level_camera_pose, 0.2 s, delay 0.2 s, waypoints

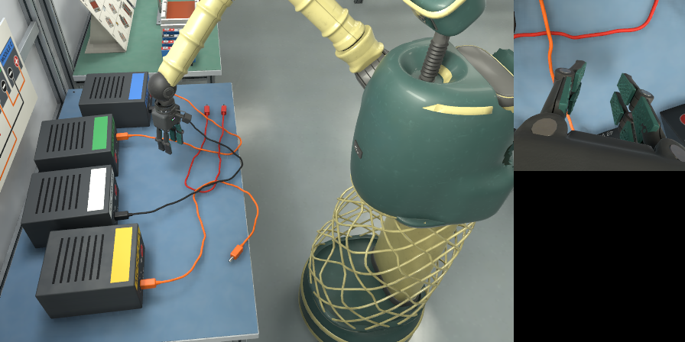R -272 1023 1112, -1 100 0, -53 -1 -85, 48. Camera 1978, 2 72 69, 100 -2 0
R432756528499600500447499415048

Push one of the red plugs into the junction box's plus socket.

R440756551500600500426500433048
